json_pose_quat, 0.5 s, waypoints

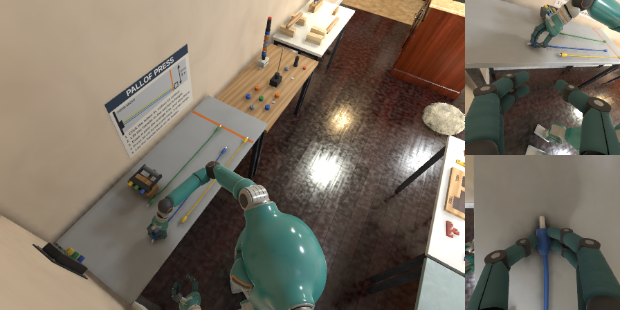R 488 -317 20, 38 22 -90, 69 -72 11, 13, tips 0 -14 144, 12 15 146, -12 18 146. L 375 -35 162, 17 -84 -52, -88 -37 31, 40, tips 0 29 145, 12 -28 146, -12 -28 146. Base. Camera 281 214 1405, -19 -55 -81, -96 26 4
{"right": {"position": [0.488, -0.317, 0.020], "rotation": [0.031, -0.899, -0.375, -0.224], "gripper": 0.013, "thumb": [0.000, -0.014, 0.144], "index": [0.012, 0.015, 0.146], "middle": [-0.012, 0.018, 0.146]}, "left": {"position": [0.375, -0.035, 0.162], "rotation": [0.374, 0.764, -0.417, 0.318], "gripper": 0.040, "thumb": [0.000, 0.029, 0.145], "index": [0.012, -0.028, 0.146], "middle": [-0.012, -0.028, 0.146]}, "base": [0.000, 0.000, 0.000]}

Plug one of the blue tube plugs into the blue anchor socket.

{"right": {"position": [0.505, -0.310, 0.068], "rotation": [0.011, -0.897, -0.379, -0.229], "gripper": 0.000, "thumb": [0.000, 0.007, 0.133], "index": [0.012, -0.004, 0.137], "middle": [-0.012, -0.004, 0.138]}, "left": {"position": [0.375, -0.036, 0.163], "rotation": [0.374, 0.764, -0.418, 0.319], "thumb": [0.000, 0.029, 0.146]}}
